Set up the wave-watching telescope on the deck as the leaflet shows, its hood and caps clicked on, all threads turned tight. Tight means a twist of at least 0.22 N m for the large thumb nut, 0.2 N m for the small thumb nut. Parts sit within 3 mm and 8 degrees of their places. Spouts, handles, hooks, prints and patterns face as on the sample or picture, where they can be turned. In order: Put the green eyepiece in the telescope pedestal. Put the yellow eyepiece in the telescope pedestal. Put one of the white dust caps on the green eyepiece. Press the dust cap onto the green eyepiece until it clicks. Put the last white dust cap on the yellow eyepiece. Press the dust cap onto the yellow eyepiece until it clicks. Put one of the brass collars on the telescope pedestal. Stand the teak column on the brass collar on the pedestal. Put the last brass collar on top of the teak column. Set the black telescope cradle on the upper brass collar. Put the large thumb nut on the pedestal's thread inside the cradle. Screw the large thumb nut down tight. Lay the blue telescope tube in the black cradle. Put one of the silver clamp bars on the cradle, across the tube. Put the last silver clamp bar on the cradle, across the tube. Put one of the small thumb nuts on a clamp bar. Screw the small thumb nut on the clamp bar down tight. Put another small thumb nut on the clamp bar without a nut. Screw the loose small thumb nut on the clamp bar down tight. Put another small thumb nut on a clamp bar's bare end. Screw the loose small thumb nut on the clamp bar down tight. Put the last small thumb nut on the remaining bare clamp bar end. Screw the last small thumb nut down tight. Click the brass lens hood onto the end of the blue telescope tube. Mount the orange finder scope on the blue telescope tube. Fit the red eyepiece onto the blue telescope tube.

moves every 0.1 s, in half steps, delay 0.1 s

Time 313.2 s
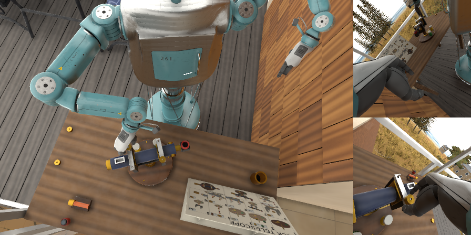C571 R453725294500600500433500426023t515521624i515573626m507544573e399663327 L616707378500600500556500583033t515486624i515420625m506456574e606633457

R501500502500396500500e420486567
R500500500500394500500
R498500501499394498500
R498500501499396498500e452486559
R499500498501406497500
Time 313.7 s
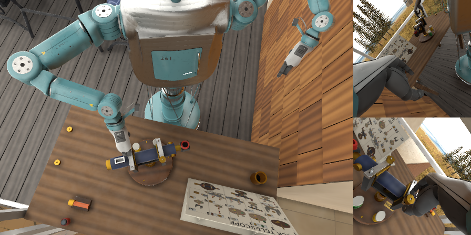C571 R453725295500600500529500404023t515521624i515573626m507544574e380660343 L616707378500600500556500583033t515486624i515420625m506456574e606633457

R500498496501418497500
R499500498499424498500
R499500498499426498500
R499500498500428500500
R501498497500424500500
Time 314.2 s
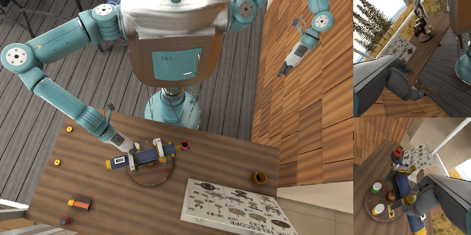C571 R452725294500600500585500447023t515521624i515573626m507544574e376657348 L616707378500600500556500583033t515486624i515420625m506456574e606633457

R500500500500414500500e524532470
R501500502499402498500
R501500502499396498500
R503500501499394498500t500503500i500495499e562512437
R503500501500394500500t500509500i500493499
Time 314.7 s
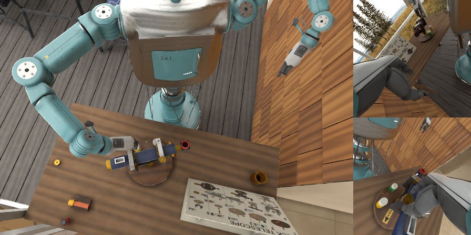C571 R452725294501600500597499525023t515521624i515573626m507544574e384662339 L616707378500600500556500583033t515486624i515420625m506456574e606633457

R502500499498398501500t500510500i500494500
R500500500498414501500t500504500i500496500
R500500500498440501500t500498500i500496500e547496468
R501500502499490503500t500502500i500498500
R498500501499540503500t500508498i501493498m500500499
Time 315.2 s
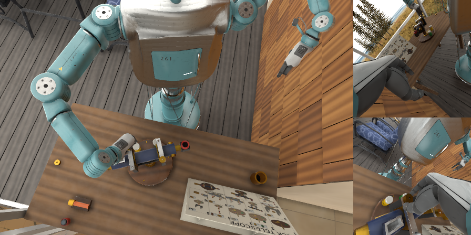C571 R453725294501600500557499582014t515526624i515566625m507544574e400664327 L616707378500600500556500583033t515486624i515420625m506456574e606633457

R496502500501580502500t501511498i502492498m500500497
R496502502500604500500t501509498i501494498e425492558
R498500501500616500500t503509498i501492498m500500497
R499500503500614500500t504511497i501490497m500500497
R499500503502604499500t504513497i501489497m500500497
